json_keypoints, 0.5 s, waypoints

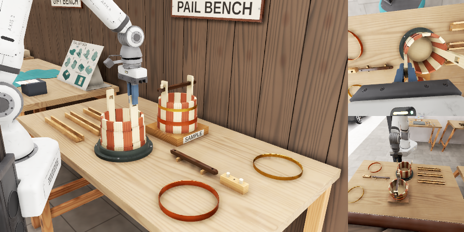R 264 -368 218, 1 0 -100, 82 57 1, 9. Base. Camera -790 -354 547, 93 -14 -35, -15 -99 1
{"arm": {"points": [263.1, -367.1, 338.1, 252.3, -375.9, 218.0, 276.3, -359.5, 218.2]}, "base": [0.0, 0.0, 0.000]}

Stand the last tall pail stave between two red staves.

{"arm": {"points": [263.6, -366.5, 327.0, 256.6, -372.7, 206.9, 273.1, -361.4, 207.0]}, "base": [0.1, 0.0, 0.000]}
